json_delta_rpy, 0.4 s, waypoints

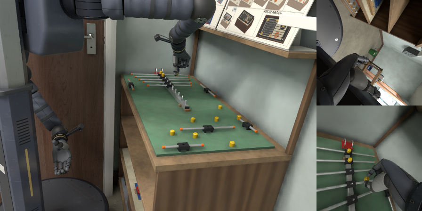R 593 -236 884, 0 0 -100, 98 22 0, 3, tips 15 34 124, 16 60 126, 6 44 67, -10 40 59, -21 40 53. L 0 -103 621, -67 -57 48, 5 61 79, 96, tips 15 12 123, 21 -106 124, 4 -106 125, -13 -107 122, -28 -104 102. Base. Camera -488 -865 1217, 77 51 -38, 58 -81 9

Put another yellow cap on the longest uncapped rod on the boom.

{"right": {"position": {"x": -3.6, "y": 57.7, "z": -10.5}, "rotation": {"roll": 0.3, "pitch": -0.1, "yaw": 6.9}, "grip": 0.00, "thumb": {"thumb_x": 1.4, "thumb_y": 11.1, "thumb_z": -3.9}, "index": {"index_x": 1.5, "index_y": -10.9, "index_z": -3.4}, "middle": {"middle_x": 0.0, "middle_y": 1.0, "middle_z": -3.7}, "ring": {"ring_x": -1.0, "ring_y": 1.7, "ring_z": -2.3}, "little": {"little_x": 0.0, "little_y": 1.0, "little_z": -2.0}}, "left": {"position": {"x": 0.0, "y": 0.1, "z": -0.2}}, "base": {"forward": -0.1, "left": 0.0, "turn_left": 0.0}}
